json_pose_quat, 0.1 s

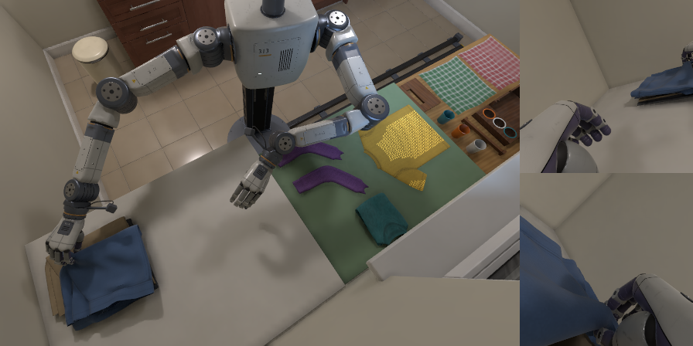R 626 -786 64, 46 -35 -82, 79 -27 56, 5, tips 17 42 122, 20 62 125, 5 62 125, -12 58 122, -28 58 109. L 554 -224 136, 19 -51 -84, -72 51 -47, 57, tips 14 -11 124, 21 -83 125, 4 -83 125, -13 -83 121, -28 -86 109. Base. Camera 796 -230 914, -36 11 -93, 22 97 3
{"right": {"position": [0.626, -0.786, 0.064], "rotation": [0.285, 0.791, 0.533, 0.099], "gripper": 0.005, "thumb": [0.017, 0.042, 0.122], "index": [0.020, 0.062, 0.125], "middle": [0.005, 0.062, 0.125], "ring": [-0.012, 0.058, 0.122], "little": [-0.028, 0.058, 0.109]}, "left": {"position": [0.554, -0.224, 0.136], "rotation": [0.024, 0.405, -0.869, 0.282], "gripper": 0.057, "thumb": [0.014, -0.011, 0.124], "index": [0.021, -0.083, 0.125], "middle": [0.004, -0.083, 0.125], "ring": [-0.013, -0.083, 0.121], "little": [-0.028, -0.086, 0.109]}, "base": [0.000, 0.000, 0.000]}

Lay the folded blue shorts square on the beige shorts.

{"right": {"position": [0.620, -0.801, 0.058], "rotation": [0.283, 0.793, 0.530, 0.100], "gripper": 0.000, "thumb": [0.019, 0.065, 0.111], "index": [0.020, 0.044, 0.119], "middle": [0.004, 0.056, 0.122], "ring": [-0.012, 0.057, 0.121], "little": [-0.028, 0.059, 0.109]}, "left": {"thumb": [0.015, -0.011, 0.124], "ring": [-0.013, -0.084, 0.121]}, "base": [0.000, 0.000, -0.001]}
